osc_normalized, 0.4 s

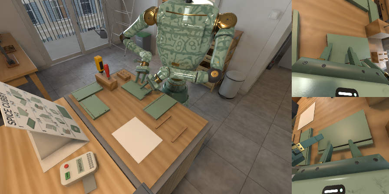R 322 -224 50, 77 4 -63, -22 -92 -33, 50. L 409 -142 50, 44 -59 -67, -54 -78 33, 49. Base. Camera 1086 210 704, -65 -32 -68, -44 90 -1

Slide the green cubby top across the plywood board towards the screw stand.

[-0.001, 0.013, 0.000, 0.000, 0.000, 0.000, 0.08, -0.001, 0.008, 0.000, 0.000, 0.000, 0.000, 0.09, 0.000, 0.000, 0.000]
